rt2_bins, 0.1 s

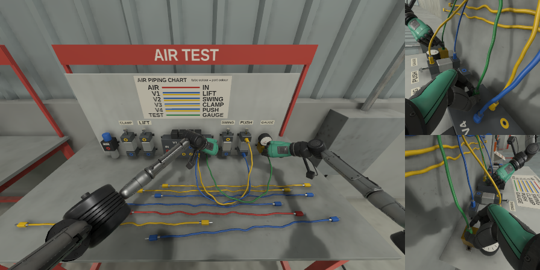R 655 -339 933, 77 0 -64, -1 100 -1, 8, tips 19 31 123, 16 63 125, 6 45 63, -10 42 56, -22 42 51. L 666 -24 933, 71 18 -68, 2 96 27, 0, tips 21 -37 124, 16 -59 125, 6 -45 62, -10 -43 56, -22 -42 51. Base. Head 0 30. Camera 111 -1 1395, 84 0 -54, 0 -100 0

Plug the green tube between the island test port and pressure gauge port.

0 128 128 128 128 128 128 243 128 129 128 128 126 129 128 128 128 128 128 128 128 128 128 128 128 128 128 128 128 255 128 128 128 128 128 128 128 128 128 128 128 128 128 128 128 128 128 128 128 128
